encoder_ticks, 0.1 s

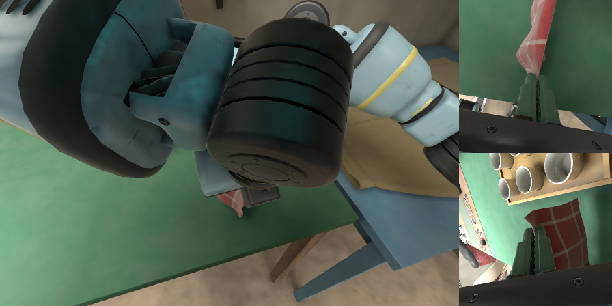R joints 110 26 -63 87 98 -69 49, 593 -6 926, 7 72 -69, 13 -69 -71, 2. L joints 139 5 -86 117 84 -98 122, 402 -38 928, 40 3 -91, 18 -98 5, 2. Torso joints 297. Base. Head -5 49. Camera 225 -7 1194, 65 -5 -76, -8 -100 0
3304,2349,1336,3032,3168,1261,2602,2,3635,2110,1066,3376,3008,937,3432,2,297,0,0,2048,1995,2608

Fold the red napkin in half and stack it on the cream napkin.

3304,2347,1336,3031,3166,1262,2602,4,3634,2112,1067,3377,3009,937,3432,0,297,4,-18,2048,1996,2608
